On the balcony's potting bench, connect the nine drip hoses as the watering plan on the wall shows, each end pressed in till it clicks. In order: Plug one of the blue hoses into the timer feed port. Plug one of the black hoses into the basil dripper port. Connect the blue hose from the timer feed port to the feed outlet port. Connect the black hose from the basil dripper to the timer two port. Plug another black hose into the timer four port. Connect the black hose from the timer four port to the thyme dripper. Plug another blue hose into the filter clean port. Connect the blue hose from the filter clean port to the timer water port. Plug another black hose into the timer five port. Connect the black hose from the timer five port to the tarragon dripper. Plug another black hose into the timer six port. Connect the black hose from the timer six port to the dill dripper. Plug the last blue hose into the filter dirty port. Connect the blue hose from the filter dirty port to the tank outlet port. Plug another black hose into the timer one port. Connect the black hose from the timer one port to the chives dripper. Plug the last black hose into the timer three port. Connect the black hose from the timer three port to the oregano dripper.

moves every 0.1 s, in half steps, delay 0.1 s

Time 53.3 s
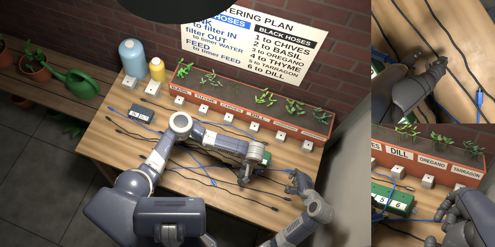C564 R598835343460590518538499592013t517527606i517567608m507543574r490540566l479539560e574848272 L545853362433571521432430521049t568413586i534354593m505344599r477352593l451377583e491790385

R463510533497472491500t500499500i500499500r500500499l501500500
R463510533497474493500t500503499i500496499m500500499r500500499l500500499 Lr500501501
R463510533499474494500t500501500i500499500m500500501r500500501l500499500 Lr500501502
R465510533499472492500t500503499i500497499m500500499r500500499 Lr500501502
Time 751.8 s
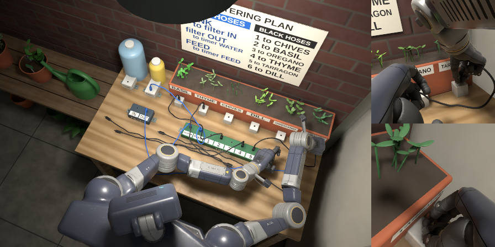C564 R637859393498597524600503496002t514537624i525558626m506550624r491540563l479539557e590812305 L595847369566574510466542416026t516481606i516425608m506456574r490460566l479461560e476819363

hold
hold
R496494499
R496490499
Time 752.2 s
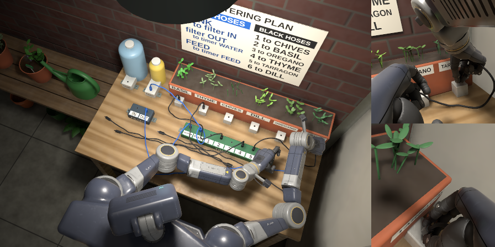C564 R637859393498597524600503496002t514537624i525558627m506550624r491540563l479539558e590812305 L595847369566574510466542416026t516481606i516425608m506456574r490460566l479461560e476819363

R496488499
R496488497
R496488497
R496490497
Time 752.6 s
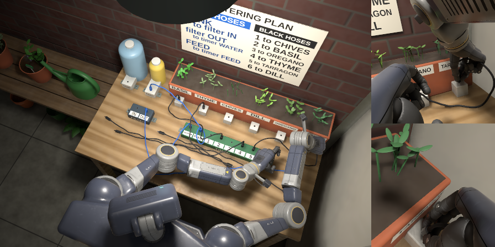C564 R637858393498597524600503496002t514537624i525558627m506550624r491540563l479539558e590812305 L595847369566574510466542416026t516481606i516425608m506456574r490460566l479461560e476819363

R496492497
hold
R496494497
hold
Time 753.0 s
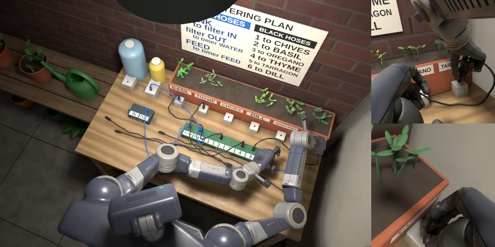C564 R637857393498597524600503496002t514537624i525558627m506550624r491540563l479539558e590811305 L595847369566574510466542416026t516481606i516425608m506456574r490460566l479461560e476819363

hold
hold
R496492499
R496490497
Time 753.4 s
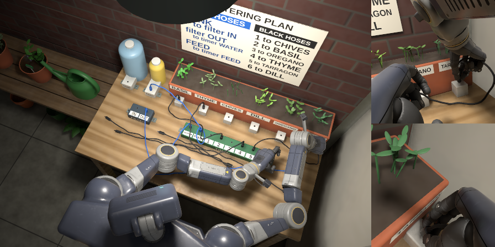C564 R637856393498597524600503496002t514537624i525558627m506550624r491540563l479539558e590811305 L595847369566574510466542416026t516481606i516425608m506456574r490460566l479461560e476819363

R496488497
R496488497
R496492499
R496492497
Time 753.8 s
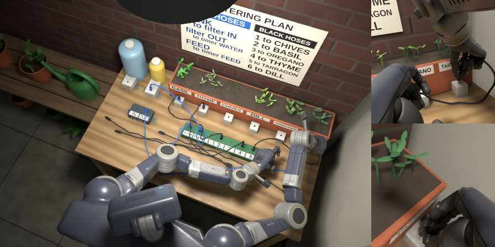C564 R637854393498597524600503496002t514537624i525558627m506550624r491540563l479539558e590811304 L595847369566574510466542416026t516481606i516425608m506456574r490460566l479461560e476819363

R496494497
hold
hold
R498498500498502500500t501505499i498495498m500499500 L490498497
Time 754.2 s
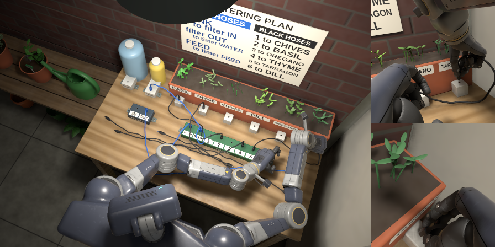C564 R637854393498597524600503496002t514537624i525558627m506550624r491540563l479539558e590810304 L595847369566574510466542416026t516481606i516425608m506456574r490460566l479461560e476819363

R498498502494506501500t501506499r499500499l500500499 L483498493
R498496502494506501500 L477498492e488502510
R498496502494506499500 L477498494e488500512
R498496500494506499500r500501499l500500499 L477498492
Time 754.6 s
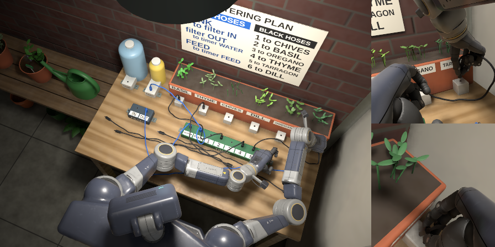C564 R637854393498598521600504492002t514537625i524558626m506549625r490540563l478539557e590809307 L591847368566574510466542416026t516481606i516425608m506456574r490460566l479461560e474819364

R498496500494506501500 L477498490
R498498502496508501500 L477498492
R498498502496508501500 L477500492
R498496502494506501500 L477498492
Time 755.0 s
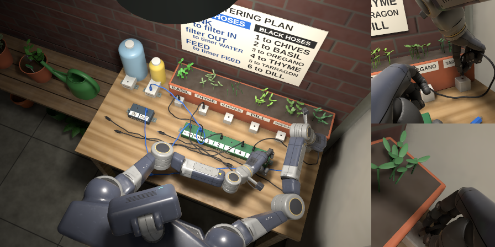C564 R637854393498599517599504487002t514537625i524558627m506549625r490541562l478539556e588807312 L587847366566574510466542416026t516481606i516425608m506456574r490460566l479461560e470821366

R498496500494506499500 L477498492
R498496500494506499500 L479498493
R498496500494506501500 L479498493
R498496502494506501500 L483500493
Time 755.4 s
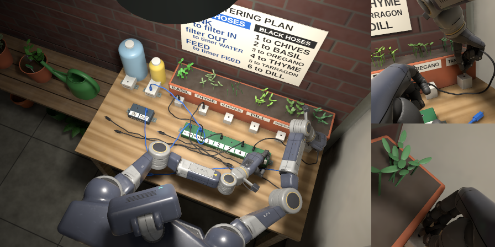C564 R638854394498599512598504481002t514537625i524558627m506549625r490541562l478539556e585804318 L582847364566574510466542416026t516481606i516425608m506456574r490460566l479461560e466823368

R498498502494506499500 L486500496
L490498497
hold
R499498496500500500500
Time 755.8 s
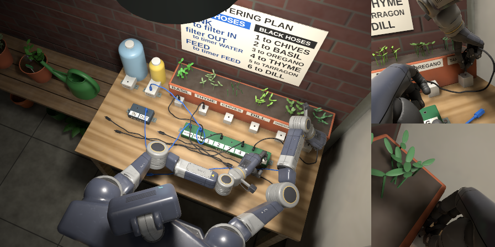C564 R638854394499600509598503479002t514537625i524558627m506549625r490541562l478539556e583802321 L580847364566574510466542416026t516481606i516425608m506456574r490460566l479461560e465824368

hold
hold
hold
R494500499
R494502499
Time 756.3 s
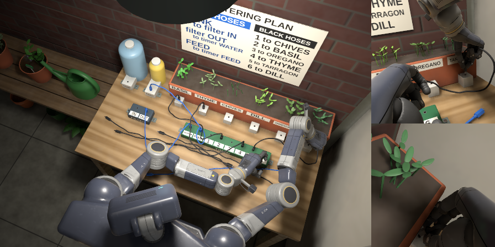C564 R638854394499600509598503479002t514537625i524558627m506549625r490541562l478539556e583802321 L580847364566574510466542416026t516481606i516425608m506456574r490460566l479461560e465824368

R496504499
R496504497
R496502497
R496502497
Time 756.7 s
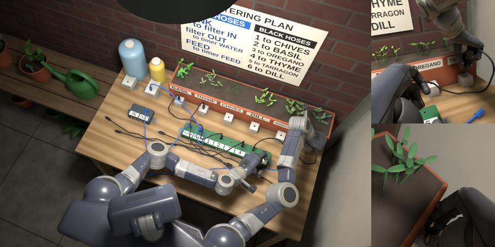C564 R637855394499600509598503479002t514537625i524558627m506549625r490541562l478539556e583803321 L580847364566574510466542416026t516481606i516425608m506456574r490460566l479461560e465824368

R496500497
hold
hold
hold
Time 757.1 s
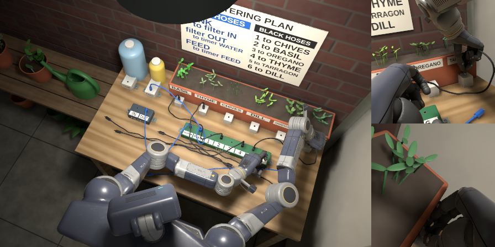C564 R637855394499600509598503479001t514537625i524558626m506549625r490541562l478539556e583803321 L580847364566574510466542416026t516481606i516425608m506456574r490460566l479461560e465824368

R498498498503500509500
R500498498504498515500
R500498498504498517500
R500498498504498517500
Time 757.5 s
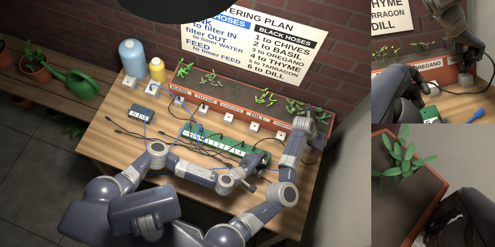C564 R638855394491599510597511479001t514537625i524558626m506549625r490541562l478539556e583802321 L580847364566574510466542416026t516481606i516425608m506456574r490460566l479461560e465824368

R498498498505498517500
R499498496504498517500
R496498497502500510500
R494498499502500502500
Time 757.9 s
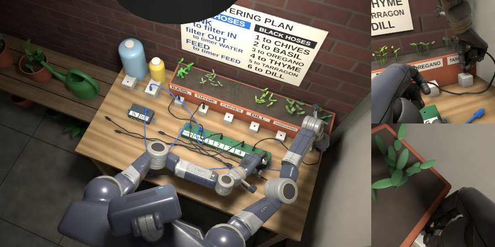C564 R638855394478597513595524481002t513537625i524558626m506549625r490541562l478539556e581799324 L581847364566574510466542416026t516481606i516425608m506456574r490460566l479461560e465824368

hold
hold
R494496497497500491500
R492496499495502481500
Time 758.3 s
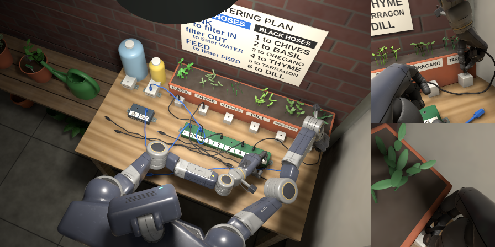C564 R638855394479597513595523481002t513537625i524558626m506549625r490541562l478539556e581798325 L580847364566574510466542416026t516481606i516425608m506456574r490460566l479461560e465824368

R490496498495502477500
R490496497495502477500
R492496497495502479500
R492496499495502479500e498504502
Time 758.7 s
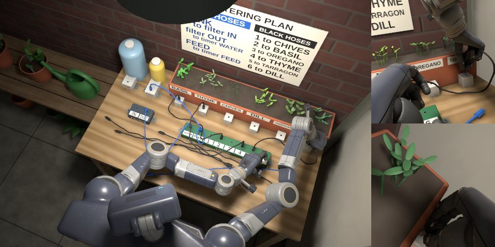C564 R637855394498600509598504479001t513537625i524558626m506549625r490541562l478539556e583803321 L580847364566574510466542416026t516481606i516425608m506456574r490460566l479461560e465824368

R494498499495502477500e499498504
R494498499495502479500
hold
R494496497499500496500
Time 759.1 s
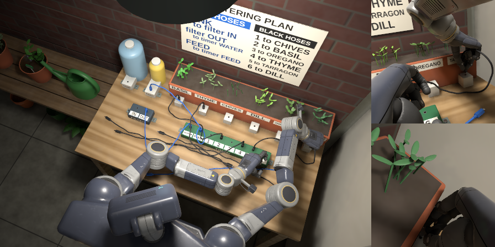C564 R637855394511599506597490478001t513537625i524558626m506549625r490541562l478539556e583804320 L580847364566574510466542416026t516481606i516425608m506456574r490460566l479461560e465824368

hold
hold
R498474498 L497472504495508495500t500496500i500504500e489486517
R494450497 L498448510491518493500t501491500i501508500
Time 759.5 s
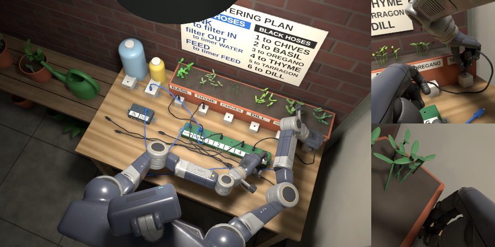C564 R637855394512599506597489478001t513537625i524558626m506549625r490541562l478539556e583804320 L581846364566574509465542416026t516481606i516425608m506456574r490460566l479461560e465824368

R479440489506496501500 L498442516487524490500t500498500i500502500m500500499r500500498l500500499
R465444478512490502500 L498450516485526490500i500502500m499500500r500500499l500499500
R451458464518486503500 L500462512487526490500t501496500i501505500l500499500
R440474458521484505500 L500476510487524490500t500502499i501504499m500500499l500500499e470482524
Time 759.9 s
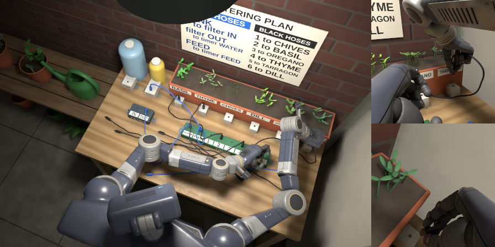C564 R632842391511599513598491482001t513537625i524558626m506549625r490541562l478539556e588802313 L581835367572569490453537420020t516478606i517430608m506456574r490460565l479461559e459820375

R430480453523482506500 L500488512488524488500t500497500i500504500m500500501r500500501l500501500e472482522
R424480452526480504500 L500496516488524488500t500497500i500502500
R422478452526480504500 L498500514487524490500t501497500m500500501
R422478452525480506500 L500498514487524490500t501497500
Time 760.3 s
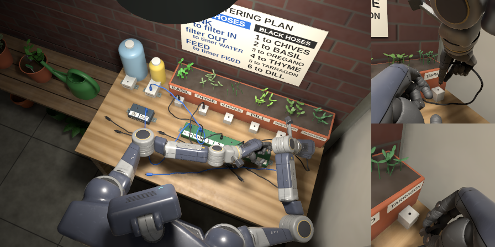C564 R615837380504594534600497497001t513537625i524558626m506549625r490541562l478539556e594813289 L582833369573560468440534427013t517473606i518435608m506457574r490460566l478461559e451815380

R424480452527480506500e490542420 L500500512487524490500t500500499i500502499m500500499r500500499l501499500
R424480452527480506500 L500502512487524490500t500501500i500501500m501500500r501500500
R424480452525480506500 L502500514486524488500t499500500i500501500m501500500
R424480454526478504500 L502498514486524488500t500499500i500501500m500500498r500500498l500500499
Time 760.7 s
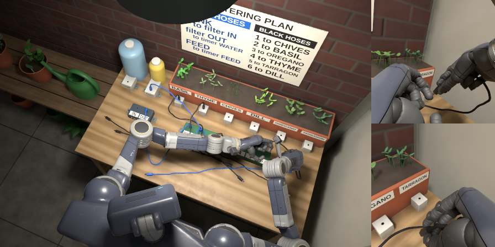C564 R601833372495586551600500509001t513537625i524558626m506549625r490541562l478539556e592821275 L582833371570552451431532435012t517473606i518436607m507457574r490460566l479461559e451805384

R435484462522482503500e465540438 L500498512489522490500t500500501i500499500m499500500r499500500l500501500
R450488470518486503500e471528451 L499498506491518493500t501499500
R469492481510492502500e480518471 L497500504493512495500t500499500m500500502r500500501l500500501
R487496494504496503500e493506491
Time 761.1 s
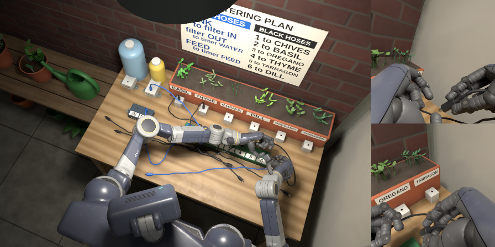C564 R588830364487577562598499521001t513537625i524558626m506549625r490541562l478539556e585830261 L583833373565542437424532443011t518472606i518435608m506457574r490460566l479461559e457794384

hold
R498498500
hold
hold
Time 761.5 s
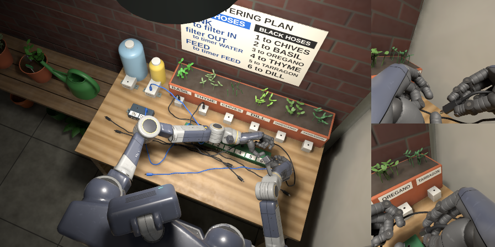C564 R587829364485577562597500522001t513537625i524558626m506549625r490541562l478539556e584831260 L583833374565541436424532443011t517471606i518435608m506457574r490460566l479461560e458794384

hold
L497498495
hold
hold
L503500492496502497500
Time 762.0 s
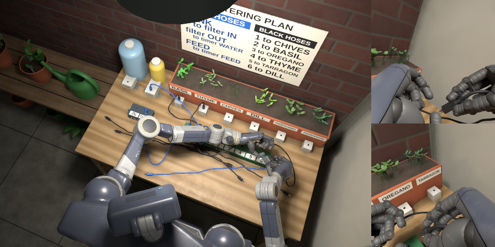C564 R587829364485577562597500522001t513537625i524558626m506549625r490541562l478539556e584831260 L583833373565541436424532443011t517471606i518435608m506457574r490460566l479461560e458794384

L510504485493504495500
L513506482491504495500
L511506483493502495500
L511504483495502495500
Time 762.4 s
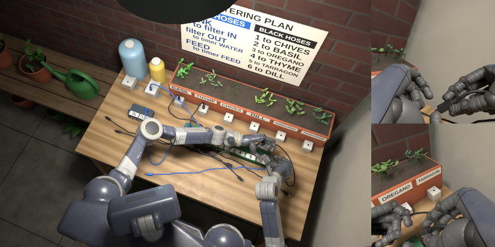C564 R588829364485577562598500522001t513537625i524558626m506549625r490541562l478539556e584831260 L585833371565537433424531444011t517471606i518435608m506457574r490460566l479461560e461797382

L511506483495502495500
L511506481
L510506485
L505502491
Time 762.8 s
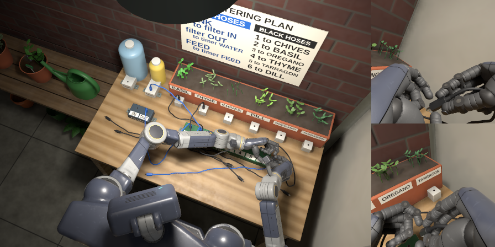C564 R588829364485577562598500522001t513537625i524558626m506549625r490541562l478539556e584831260 L588835367565532431424532444011t517471606i518435608m506457574r490460566l479461560e465801379

hold
hold
hold
hold
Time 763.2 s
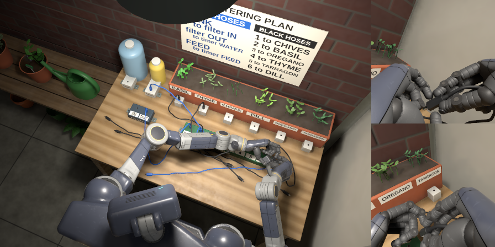C564 R587829364485577562598500522001t513537625i524558626m506549625r490541562l478539556e584831260 L589835366565532431424532443011t517471606i518435608m506457574r490460566l479461560e465801379

hold
hold
hold
Lt500495500i500505500
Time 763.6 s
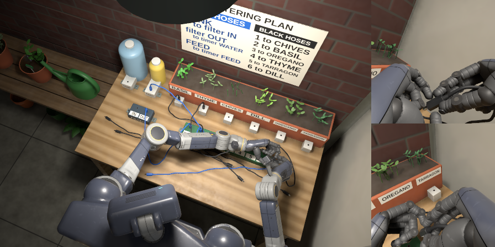C564 R588829364485577562598500522001t513537625i524558626m506549625r490541562l478539556e584831260 L589835366565532431424532443011t517471606i518435608m506457574r490460566l479461560e465801379

hold
Li500505500
Li500505500
Lt500499500i501505500
